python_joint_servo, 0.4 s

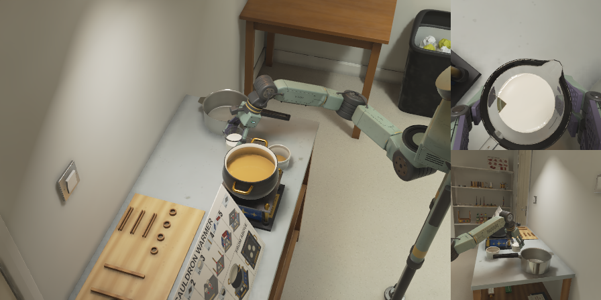R joints 39 82 -67 89 -97 84 -4, 856 108 89, 31 38 -87, 77 -64 -1, 78. Torso joints 610. Base. Camera 147 1339 1506, 36 -59 -72, -86 -51 -1
arm.servo_j([0.687, 1.424, -1.165, 1.555, -1.692, 1.458, -0.067])
arm.gripper.move(0.078)
torso.move(0.610)
base.move(0.000, 0.000, 0.000)

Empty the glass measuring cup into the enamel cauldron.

arm.servo_j([0.635, 1.583, -1.097, 1.544, -1.633, 1.562, 0.180])
arm.gripper.move(0.062)
